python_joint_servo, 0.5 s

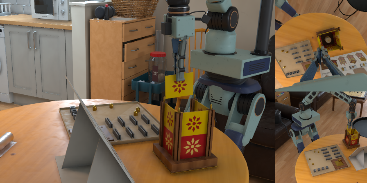R joints -9 34 19 85 -9 65 -128, 522 217 266, -6 2 -100, 38 93 0, 2. Torso joints 382. Base. Camera 1332 952 535, -63 -72 -29, -76 65 2
arm.servo_j([-0.160, 0.602, 0.339, 1.479, -0.155, 1.139, -2.238])
arm.gripper.move(0.002)
torso.move(0.382)
base.move(0.000, 0.000, 0.000)

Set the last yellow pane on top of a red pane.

arm.servo_j([-0.161, 0.624, 0.335, 1.505, -0.164, 1.090, -2.233])
arm.gripper.move(0.000)
